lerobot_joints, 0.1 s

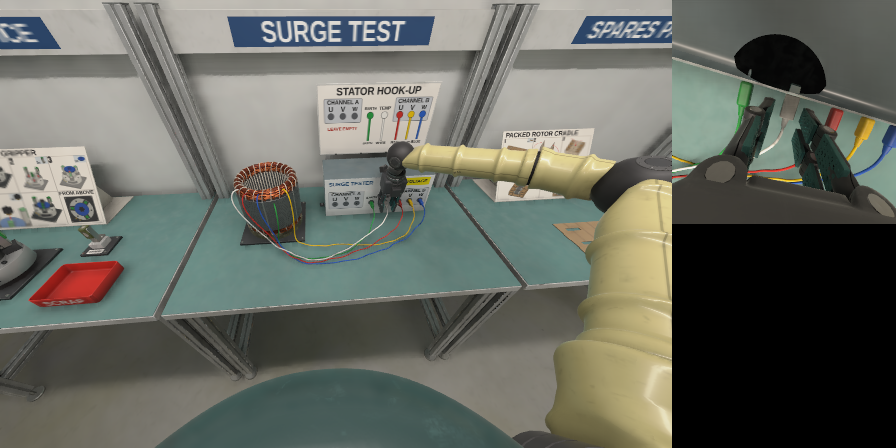R joints 103 47 70 98 89 72 -131, 822 -251 77, 18 0 -98, 3 -100 1, 35. Torso joints 625. Camera 133 -6 629, 73 -4 -68, -6 -100 0
{"j1.pos": 103.0, "j2.pos": 47.2, "j3.pos": 69.9, "j4.pos": 98.2, "j5.pos": 89.1, "j6.pos": 71.9, "j7.pos": -130.6, "grip.pos": 31, "t1.pos": 625.2}

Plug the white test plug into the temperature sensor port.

{"j1.pos": 103.4, "j2.pos": 47.5, "j3.pos": 69.9, "j4.pos": 98.8, "j5.pos": 89.2, "j6.pos": 72.2, "j7.pos": -130.4, "grip.pos": 31, "t1.pos": 625.3}
